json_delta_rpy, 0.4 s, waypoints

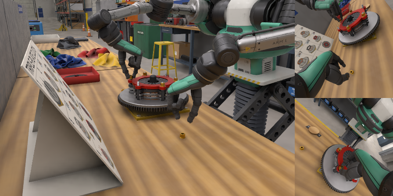R 519 -41 122, -1 1 -100, -100 -4 1, 1, tips 15 36 125, 16 58 125, 6 45 62, -10 43 56, -22 42 51. L 466 258 65, 1 -1 -100, -51 86 -1, 12, tips 15 -28 124, 15 -66 125, 6 -43 74, -10 -41 66, -22 -39 59. Base. Camera 796 820 342, -35 -88 -32, -93 37 -1

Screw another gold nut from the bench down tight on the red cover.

{"right": {"position": {"x": 0.3, "y": 0.4, "z": -0.9}, "rotation": {"roll": 0.1, "pitch": 0.0, "yaw": -1.0}, "grip": 0.00, "thumb": {"thumb_x": 3.1, "thumb_y": 15.0, "thumb_z": -5.0}, "index": {"index_x": 2.8, "index_y": -15.1, "index_z": -5.7}, "middle": {"middle_x": 0.0, "middle_y": 0.0, "middle_z": -0.1}, "ring": {"ring_x": -0.1, "ring_y": 0.2, "ring_z": -0.4}, "little": {"little_x": 0.4, "little_y": 0.0, "little_z": 0.2}}, "left": {"position": {"x": 0.4, "y": -0.2, "z": -5.7}, "grip": 0.13, "thumb": {"thumb_x": 0.1, "thumb_y": 0.6, "thumb_z": -0.2}, "index": {"index_x": -0.1, "index_y": 0.6, "index_z": -0.1}, "middle": {"middle_x": -0.1, "middle_y": -0.1, "middle_z": 0.2}, "ring": {"ring_x": 0.0, "ring_y": 0.1, "ring_z": -0.7}, "little": {"little_x": 0.9, "little_y": 0.0, "little_z": -0.8}}, "base": {"forward": 0.1, "left": 0.0, "turn_left": 0.0}}
